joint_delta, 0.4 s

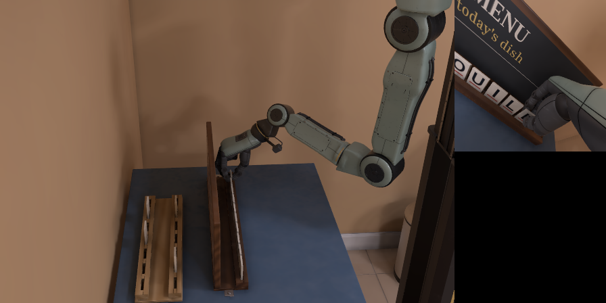R joints 42 -2 107 26 -68 -44, 505 -242 62, 14 -8 -99, 99 -1 14, 2, tips 18 44 148, 31 65 150, 8 65 149, -14 52 68. Torso joints 765. Camera 616 1314 1060, -6 -86 -50, -100 6 0

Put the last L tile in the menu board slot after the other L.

R503496501508507494503t500499500i500502500m500502500r500500500
